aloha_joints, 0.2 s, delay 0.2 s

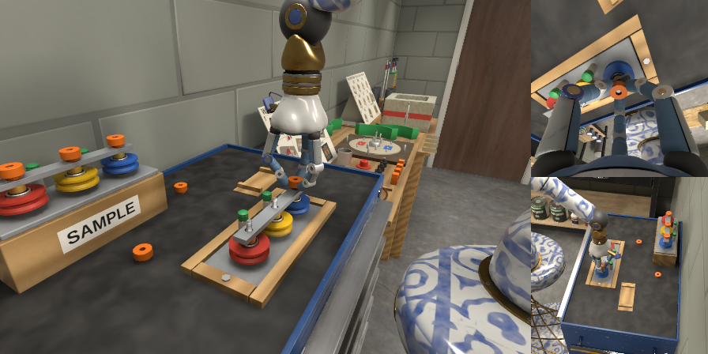R joints 19 10 17 119 -4 51 149, 427 -19 73, 0 0 -100, -85 -53 0, 19, tips 0 -19 146, 14 9 146, -15 9 146. Torso joints 575. Base. Camera 236 433 295, 44 -80 -41, -87 -49 1
[0.325, 0.177, 0.299, 2.084, -0.067, 0.888, 2.597, 0.14, 0.000, -0.019, 0.146, 0.014, 0.009, 0.146, -0.015, 0.009, 0.146, 0.575, 0.000, 0.000, 0.000]

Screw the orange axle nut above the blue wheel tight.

[0.428, 0.183, 0.415, 2.080, -0.093, 0.895, 2.363, 0.16, 0.000, -0.021, 0.146, 0.015, 0.009, 0.146, -0.016, 0.009, 0.146, 0.574, 0.000, 0.000, 0.000]
